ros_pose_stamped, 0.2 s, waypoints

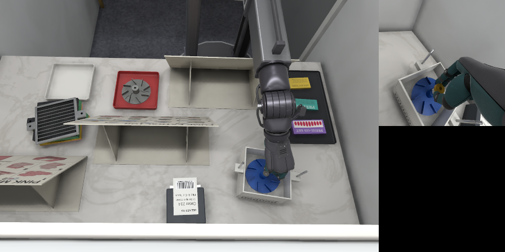R 841 19 145, -1 -1 -100, 96 27 -1, 17, tips 15 29 122, 24 60 122, 6 63 123, -8 28 65, -16 31 56. Base. Camera 1032 -267 902, -40 4 -92, 3 100 3
pose: {position: {x: 0.8413, y: 0.0193, z: 0.1449}, orientation: {x: -0.604, y: -0.797, z: 0.005, w: 0.001}}
gripper: {position: 0.0174}
thumb: {thumb_x: 0.0150, thumb_y: 0.0295, thumb_z: 0.1218}
index: {index_x: 0.0241, index_y: 0.0602, index_z: 0.1224}
middle: {middle_x: 0.0061, middle_y: 0.0634, middle_z: 0.1229}
ring: {ring_x: -0.0077, ring_y: 0.0281, ring_z: 0.0647}
little: {little_x: -0.0165, little_y: 0.0307, little_z: 0.0564}
base: {forward: 0.0000, left: 0.0000, turn_left: 0.000}

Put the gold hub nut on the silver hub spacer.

pose: {position: {x: 0.8523, y: 0.0089, z: 0.1302}, orientation: {x: -0.575, y: -0.818, z: 0.005, w: 0.000}}
gripper: {position: 0.0026}
thumb: {thumb_x: 0.0160, thumb_y: 0.0437, thumb_z: 0.1169}
index: {index_x: 0.0223, index_y: 0.0564, index_z: 0.1218}
middle: {middle_x: 0.0058, middle_y: 0.0553, middle_z: 0.1198}
ring: {ring_x: -0.0080, ring_y: 0.0283, ring_z: 0.0632}
little: {little_x: -0.0162, little_y: 0.0308, little_z: 0.0573}
